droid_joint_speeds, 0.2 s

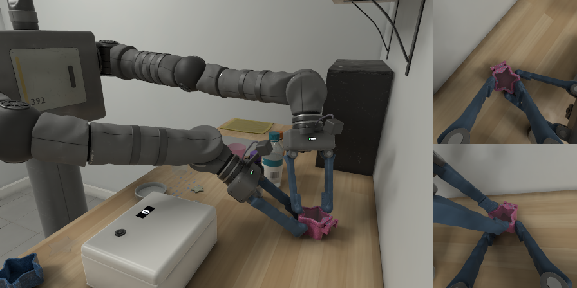R joints 79 3 -98 61 -161 50 57, 782 101 21, 78 26 -57, 32 -95 -1, 46. L joints 82 3 -50 14 -137 88 -74, 803 125 49, 26 -35 -90, -80 -59 0, 46. Camera 920 -419 385, -51 78 -35, 84 55 0

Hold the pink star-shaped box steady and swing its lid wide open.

[0.00, 0.00, 0.00, 0.00, 0.00, 0.00, 0.00, 0.74, 0.00, 0.00, 0.00, 0.00, 0.00, 0.00, 0.00, 0.74]
